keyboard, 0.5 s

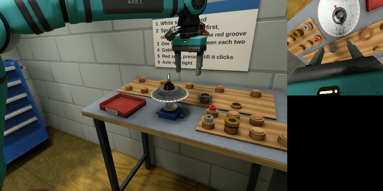R 149 184 602, -1 100 0, -70 0 71, 74. Base. Camera 351, -4 41 91, 100 10 0

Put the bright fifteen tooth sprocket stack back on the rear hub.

> d64 f82 w27
